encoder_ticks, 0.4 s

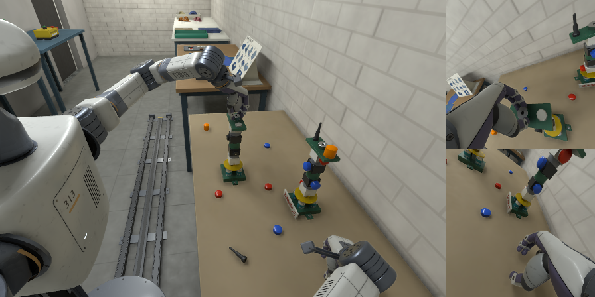R joints 75 23 -75 55 94 -57 -36, 706 -99 46, 0 0 -100, 50 86 0, 44, tips 15 17 124, 24 76 125, 6 76 126, -10 40 66, -22 39 60. L joints 104 66 -81 113 68 -98 71, 532 349 286, 0 0 -100, -87 -49 0, 19, tips 15 -29 124, 24 -62 125, 6 -64 125, -10 -43 55, -22 -41 51. Torso joints 576. Base. Camera 354 -366 669, 15 80 -59, 99 -16 3
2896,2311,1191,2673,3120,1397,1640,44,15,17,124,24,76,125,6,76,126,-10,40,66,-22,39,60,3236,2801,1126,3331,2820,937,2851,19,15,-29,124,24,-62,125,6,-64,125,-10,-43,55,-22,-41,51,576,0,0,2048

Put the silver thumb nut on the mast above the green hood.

2895,2311,1191,2673,3120,1397,1639,44,15,17,124,24,76,125,6,76,126,-10,40,66,-21,39,60,3232,2805,1130,3329,2816,949,2851,4,17,-51,117,22,-54,122,6,-54,121,-10,-43,55,-21,-41,52,576,0,0,2048
